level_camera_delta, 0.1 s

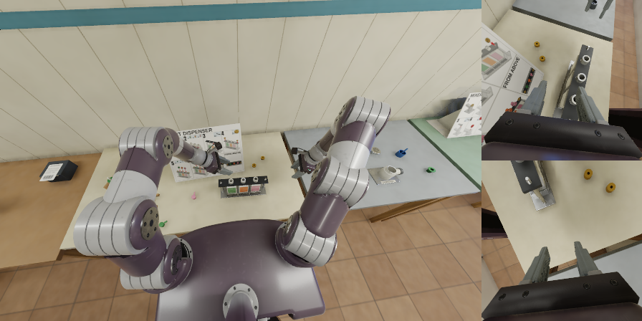R 278 716 422, -31 95 3, 9 0 100, 48. L -64 671 420, 65 74 17, 25 0 -97, 56. Base. Camera 1709, 0 82 57, 100 0 0

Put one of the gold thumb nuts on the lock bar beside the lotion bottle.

R487509518501462488504 L468479524500488500500 B500500500
